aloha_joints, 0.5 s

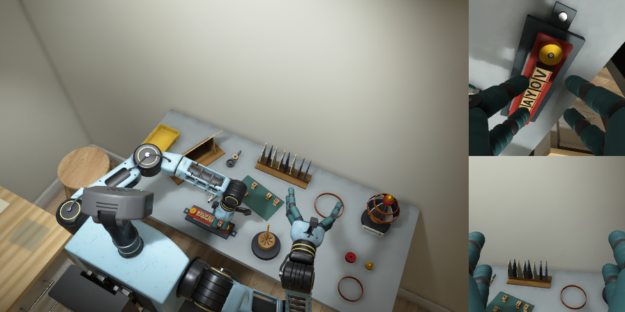R joints 19 46 60 140 -99 93 -77, 369 -391 458, 98 19 -9, 18 -98 -7, 112, tips 19 -66 131, 19 66 131, -19 66 131, -19 -66 131. L joints 96 -11 -106 75 105 -92 104, 370 -76 72, -10 28 -95, -93 -36 0, 32, tips 19 24 131, 19 -24 131, -19 -25 131, -19 25 131. Torso joints 696. Base. Camera -181 -451 1366, 52 29 -80, 46 -89 -1
[1.676, -0.197, -1.843, 1.306, 1.824, -1.611, 1.823, 0.29, 0.019, 0.024, 0.131, 0.019, -0.024, 0.131, -0.019, -0.025, 0.131, -0.019, 0.025, 0.131, 0.324, 0.796, 1.050, 2.440, -1.731, 1.621, -1.351, 1.00, 0.019, -0.066, 0.131, 0.019, 0.066, 0.131, -0.019, 0.066, 0.131, -0.019, -0.066, 0.131, 0.696, 0.000, 0.000, 0.000]

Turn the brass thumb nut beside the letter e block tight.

[1.741, 0.400, -1.922, 1.969, 1.626, -1.285, 2.120, 0.29, 0.019, 0.024, 0.131, 0.019, -0.025, 0.132, -0.019, -0.025, 0.131, -0.019, 0.025, 0.131, 0.325, 0.797, 1.052, 2.437, -1.730, 1.622, -1.352, 1.00, 0.019, -0.066, 0.131, 0.019, 0.066, 0.131, -0.019, 0.066, 0.131, -0.019, -0.066, 0.131, 0.696, 0.000, 0.000, 0.000]
